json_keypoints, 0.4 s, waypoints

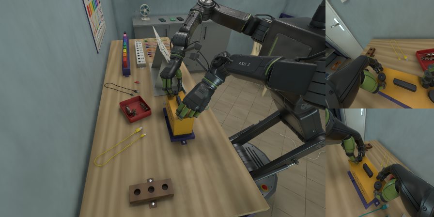R 511 -69 140, -17 27 -95, 85 53 0, 33, tips 14 23 124, 24 71 125, 6 72 126, -10 40 66, -21 39 60. L 510 70 140, 20 -23 -95, -74 -67 0, 32, tips 15 -23 125, 24 -70 125, 6 -70 125, -10 -40 65, -21 -39 59. Base. Camera 671 503 566, -13 -73 -67, -98 18 0
{"right": {"points": [531.9, -101.4, 253.9, 488.6, -82.9, 140.4, 533.7, -54.5, 140.3], "thumb": [14.4, 23.2, 124.1], "index": [23.6, 70.5, 125.4], "middle": [6.4, 72.4, 125.7], "ring": [-9.6, 40.1, 65.8], "little": [-21.4, 38.8, 59.8]}, "left": {"points": [485.9, 97.5, 254.2, 490.9, 52.6, 140.1, 529.5, 87.4, 139.9], "thumb": [14.6, -23.0, 124.6], "index": [24.3, -69.9, 125.2], "middle": [6.0, -69.9, 124.9], "ring": [-9.6, -40.3, 65.4], "little": [-21.4, -39.4, 58.9]}, "base": [0.0, 0.0, 0.000]}

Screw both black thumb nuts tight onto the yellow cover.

{"right": {"points": [535.5, -98.5, 253.1, 490.4, -86.8, 139.3, 530.5, -51.4, 139.6], "thumb": [14.6, 23.1, 124.1], "middle": [6.4, 71.5, 125.8], "ring": [-9.6, 40.2, 65.4], "little": [-20.8, 38.6, 59.0]}, "left": {"points": [474.5, 81.1, 252.5, 499.2, 44.0, 138.1, 516.6, 92.7, 137.8], "thumb": [14.7, -23.1, 124.7], "middle": [5.9, -69.5, 125.3], "ring": [-9.7, -40.4, 63.9], "little": [-21.4, -39.4, 59.9]}, "base": [-0.1, 0.3, 0.000]}
